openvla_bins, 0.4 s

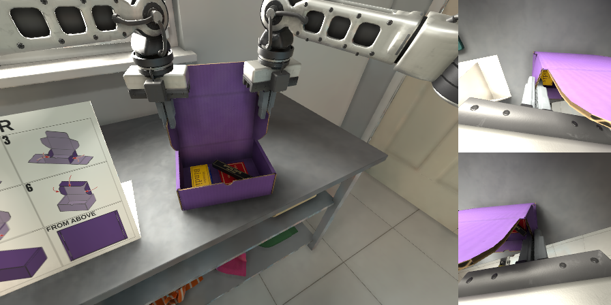R 87 -99 492, -3 72 70, 94 -23 27, 2. L -137 -69 457, -1 71 70, 100 -3 4, 2. Base. Head -9 40. Camera 431, 0 -77 -64

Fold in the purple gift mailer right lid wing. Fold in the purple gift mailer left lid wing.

127 151 120 178 143 161 0 137 150 122 180 98 112 0 128 128 128 128 128
